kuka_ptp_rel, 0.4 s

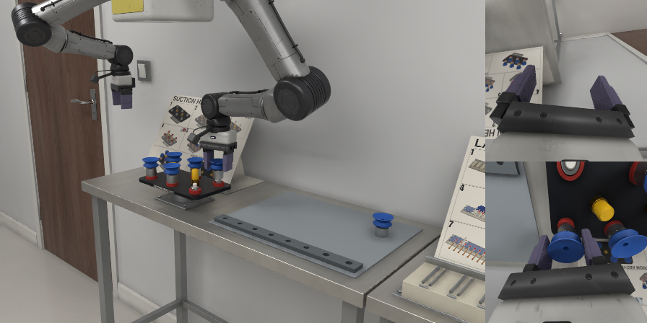R joints 27 28 -104 116 20 -84 -111, 138 -66 116, 0 0 -100, -52 85 0, 51. L joints -66 18 39 130 44 -76 -16, 24 475 231, 0 0 -100, 0 100 0, 94. Torso joints 675. Base. Camera -477 -1253 489, 49 83 -26, 86 -50 1

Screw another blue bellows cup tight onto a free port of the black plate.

R: PTP_REL {A1 -6.87, A2 0.61, A3 7.52, A4 -1.63, A5 -2.98, A6 -0.87, A7 17.64}
R: GRIP(40.8)
L: PTP_REL {A1 -0.04, A2 0.02, A3 0.07, A4 -0.02, A5 0.05, A6 0.01, A7 -0.03}
